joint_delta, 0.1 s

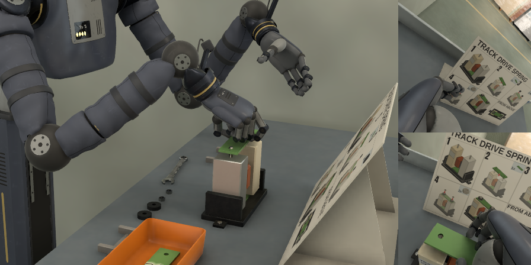R joints 34 15 -28 107 30 -86 37, 559 -47 146, -5 34 -94, 99 16 1, 22, tips 17 21 107, 17 71 108, 7 45 64, -10 43 56, -22 42 51. L joints 27 14 -2 118 40 -87 88, 577 125 264, 27 -91 -33, -80 -40 44, 96, tips 15 12 123, 21 -106 124, 4 -106 125, -13 -107 122, -28 -104 102. Torso joints 721. Base. Camera 1103 -1195 585, -46 83 -32, 87 50 3

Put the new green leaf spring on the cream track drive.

R503500501491506505491485t500504498i501495498m500500500r500500500l500500500 L500500500499500500500500 B500500500
